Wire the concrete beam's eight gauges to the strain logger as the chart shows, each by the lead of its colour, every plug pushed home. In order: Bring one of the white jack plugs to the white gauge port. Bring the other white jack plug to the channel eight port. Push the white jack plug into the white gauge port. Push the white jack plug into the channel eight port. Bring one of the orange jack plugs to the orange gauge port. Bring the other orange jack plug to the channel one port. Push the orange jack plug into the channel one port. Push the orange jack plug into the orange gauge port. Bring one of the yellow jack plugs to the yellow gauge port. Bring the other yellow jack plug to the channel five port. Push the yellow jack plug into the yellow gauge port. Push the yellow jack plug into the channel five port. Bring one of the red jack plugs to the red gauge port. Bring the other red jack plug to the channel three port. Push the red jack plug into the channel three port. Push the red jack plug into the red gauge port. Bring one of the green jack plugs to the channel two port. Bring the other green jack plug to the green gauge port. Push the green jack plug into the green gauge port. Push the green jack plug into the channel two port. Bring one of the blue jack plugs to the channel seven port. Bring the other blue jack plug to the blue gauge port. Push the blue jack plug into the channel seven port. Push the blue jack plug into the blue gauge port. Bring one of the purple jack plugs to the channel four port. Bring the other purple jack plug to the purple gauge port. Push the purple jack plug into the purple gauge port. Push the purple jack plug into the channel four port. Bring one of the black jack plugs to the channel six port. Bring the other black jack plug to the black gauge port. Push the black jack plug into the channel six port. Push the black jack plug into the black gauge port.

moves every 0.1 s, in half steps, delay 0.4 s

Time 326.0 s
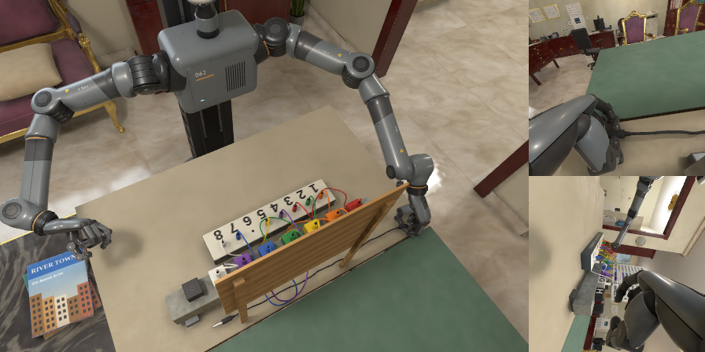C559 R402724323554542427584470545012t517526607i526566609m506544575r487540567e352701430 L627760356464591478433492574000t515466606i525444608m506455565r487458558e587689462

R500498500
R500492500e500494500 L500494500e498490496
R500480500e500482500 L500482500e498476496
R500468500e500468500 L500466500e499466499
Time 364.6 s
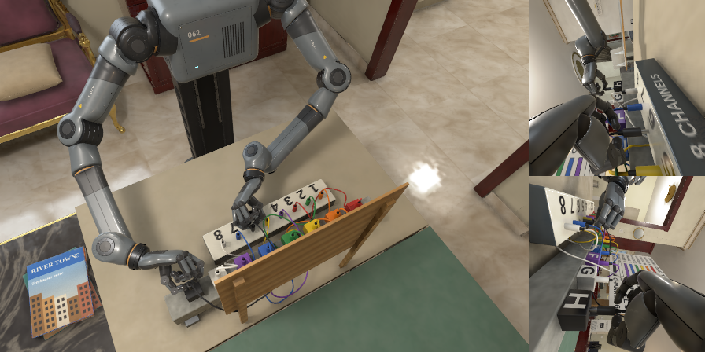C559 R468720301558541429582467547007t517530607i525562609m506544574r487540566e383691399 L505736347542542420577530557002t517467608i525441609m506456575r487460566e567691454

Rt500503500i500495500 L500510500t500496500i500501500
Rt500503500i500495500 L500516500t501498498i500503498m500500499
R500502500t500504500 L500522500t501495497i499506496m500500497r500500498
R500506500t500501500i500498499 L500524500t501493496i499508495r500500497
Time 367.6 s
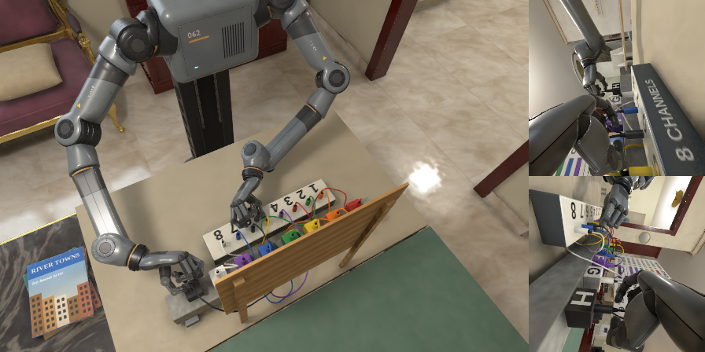C559 R467722302557542430582471549013t517526608i526567609m506544574r487541565e381690400 L503737352542542420577531556012t517474608i526433609m506457574r487460566e568692457

R464474567 L543464587e554466566
R466476571 L552466583e553460573
R465480573 L559468581e549450581
R465480573500498500500 L563470580e545440588
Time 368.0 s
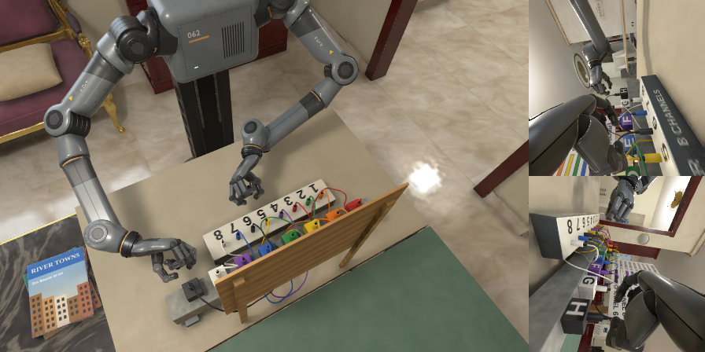C559 R460717312557542429582471549012t517526608i526566609m506544575r487540567e370687409 L505728370542542420577531556013t517474608i526433609m506456574r487460567e578688468

R466482574 L567474575e537432591
R468484573 L570476572e528424595
R471486565 L563480564e518424585
R476488554 L556484552
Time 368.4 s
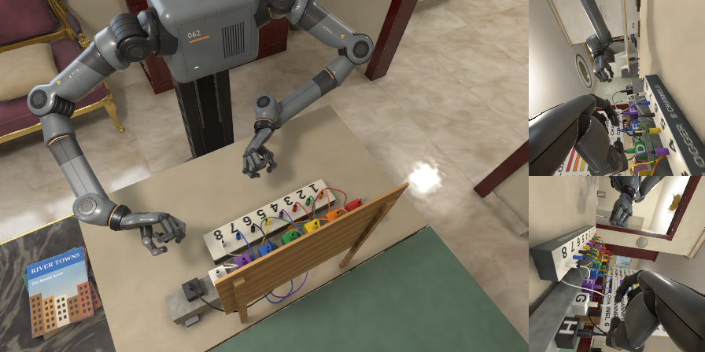C559 R453713326557542429582471549012t517526608i526566609m506544575r487540567e362683419 L515721386542542420577531556013t517474608i526433609m506456574r487460567e587681481

R482492538 L543490536
R489496525 L528494522
R495500512 L513498509
hold
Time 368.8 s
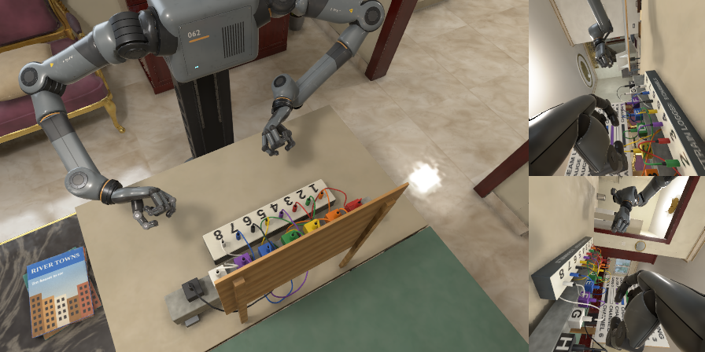C559 R445708343557542429582471549012t517526608i526566609m506544575r487540567e353677437 L530715403542542420577531556013t517474608i526433609m506456574r487460567e593661505

hold
hold
hold
L501500501
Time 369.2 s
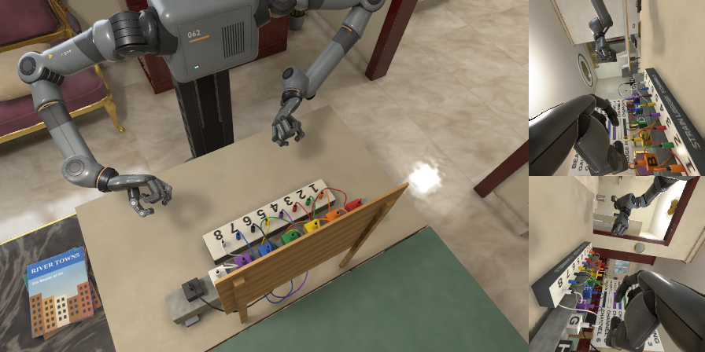C559 R443707348557542429582471549012t517526608i526566609m506544575r487540567e353676441 L535714408542542420577531556013t517474608i526433609m506456574r487460567e593656509

hold
hold
hold
hold
hold
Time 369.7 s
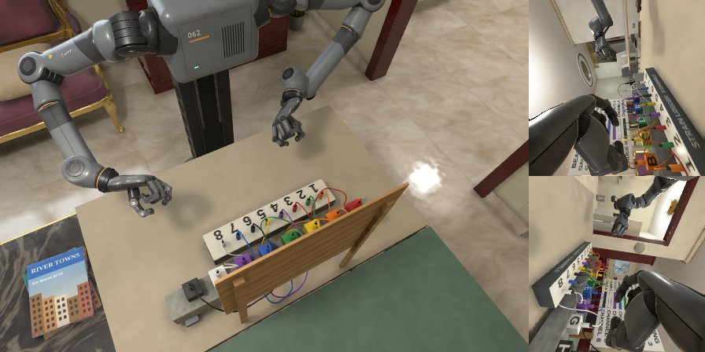C559 R443707347557542429582471549012t517526608i526566609m506544575r487540567e353676441 L535714408543542420577530557013t517474608i526433609m506456574r487460567e593656509

hold
hold
hold
hold
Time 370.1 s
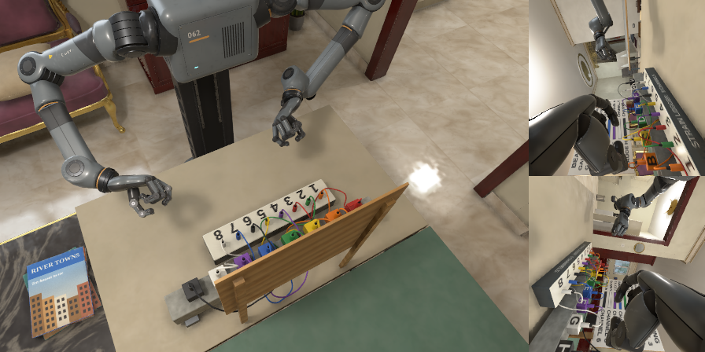C559 R443707347557542429582471549012t517526608i526566609m506544575r487540567e353676441 L535714408543542420577530557013t517474608i526433609m506456574r487460567e593656509

hold
hold
hold
hold
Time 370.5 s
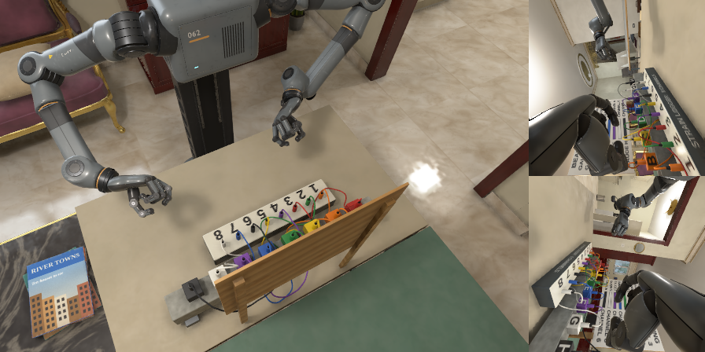C559 R443707347557542429582471549012t517526608i526566609m506544575r487540567e353676441 L535714408543542420577530557013t517474608i526433609m506456574r487460567e593656509

done
